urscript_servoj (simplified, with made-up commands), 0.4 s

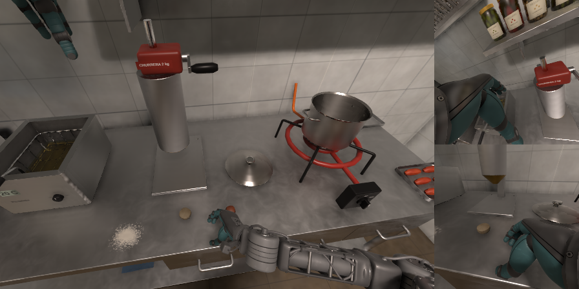R joints 14 48 -46 130 8 -66 97, 460 -118 18, 20 50 -84, 93 -38 0, 55, tips 15 12 125, 24 82 125, 7 81 125, -10 40 66. L joints 130 7 -93 43 91 -89 48, 646 56 568, 6 -9 -99, -98 -17 -5, 96, tips 15 12 123, 21 -106 124, 4 -106 125, -13 -107 122. Torso joints 390. Base. Camera 235 -34 657, 65 -29 -70, -41 -91 0
right: servoj([0.2528, 0.8434, -0.7997, 2.2700, 0.1470, -1.1460, 1.7007])
right: rq_move(109)
right: set_thumb([0.015, 0.012, 0.125])
right: set_index([0.024, 0.082, 0.125])
right: set_middle([0.007, 0.081, 0.125])
right: set_ring([-0.010, 0.040, 0.066])
left: servoj([2.2712, 0.1174, -1.6315, 0.7574, 1.5921, -1.5477, 0.8347])
left: rq_move(0)
left: set_thumb([0.015, 0.012, 0.123])
left: set_index([0.021, -0.106, 0.124])
left: set_middle([0.004, -0.106, 0.125])
left: set_ring([-0.013, -0.107, 0.122])
set_torso([0.390])
set_base([0.000, 0.000, 0.0000])

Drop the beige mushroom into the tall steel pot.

right: servoj([0.3109, 0.8310, -0.7753, 2.2642, 0.2302, -1.1858, 1.6631])
right: rq_move(88)
right: set_thumb([0.015, 0.009, 0.125])
right: set_index([0.024, 0.085, 0.125])
right: set_middle([0.006, 0.088, 0.127])
right: set_ring([-0.010, 0.040, 0.065])
left: servoj([2.2716, 0.1146, -1.6314, 0.7518, 1.5920, -1.5479, 0.8317])
